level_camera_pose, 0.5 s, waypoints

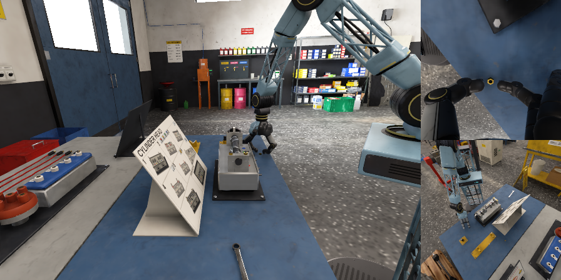R 251 451 1066, 0 100 0, -82 0 57, 24, tips 0 -25 158, 30 123 159, 0 23 160, -30 122 159. Base. Camera 465, -1 33 94, 100 3 0
R563613516500600500418500557024t500500500i500500500m500500500r500500500 B500500500

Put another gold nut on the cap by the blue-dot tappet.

R563616516500600500418500557022t500502500i500502498m500498500r500504496
